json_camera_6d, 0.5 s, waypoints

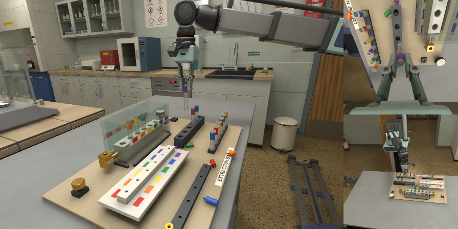R 50 -100 655, 3 95 32, -90 -12 42, 15. Base. Camera 1193, -3 -95 -32
{"arm": {"position": [0.050, -0.100, 0.655], "rotation": [-0.439, 0.305, -0.845, -0.898, -0.115, 0.424], "gripper": 0.015}, "base": [0.000, 0.000, 0.000]}

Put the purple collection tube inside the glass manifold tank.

{"arm": {"position": [-0.056, -0.146, 0.657], "rotation": [-0.438, 0.306, -0.845, -0.898, -0.112, 0.425], "gripper": 0.011}, "base": [0.000, 0.000, 0.000]}
